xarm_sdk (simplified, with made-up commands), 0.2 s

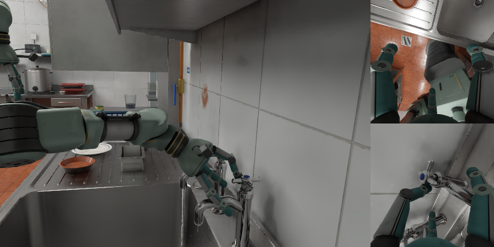R 552 -763 1062, 43 -73 -53, -27 46 -85, 99, tips 0 -9 147, 71 41 147, -71 41 147. L 382 -46 1230, 0 0 -100, 0 -100 0, 142, tips 0 82 147, 71 -41 147, -71 -41 147. Camera -29 -1002 1335, 81 54 -21, 56 -83 2
right.set_servo_cartesian([551.5, -762.7, 1062.2, -122.2, -0.2, -149.3])
right.set_gripper_position(593)
right.move_thumb(0.0, -9.5, 147.3)
right.move_index(70.7, 40.8, 146.7)
right.move_middle(-70.7, 40.8, 146.7)
left.set_servo_cartesian([381.7, -45.5, 1230.3, -179.9, 0.2, 0.1])
left.set_gripper_position(850)
left.move_thumb(0.0, 82.0, 146.6)
left.move_index(71.1, -41.0, 146.5)
left.move_middle(-71.1, -41.0, 146.5)

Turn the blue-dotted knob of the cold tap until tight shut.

right.set_servo_cartesian([542.8, -739.0, 1091.4, -121.9, -0.4, -148.3])
right.set_gripper_position(687)
right.move_thumb(0.0, -31.5, 153.3)
right.move_index(70.7, 40.8, 146.8)
left.set_servo_cartesian([383.0, -46.0, 1230.5, -180.0, 0.2, 0.1])
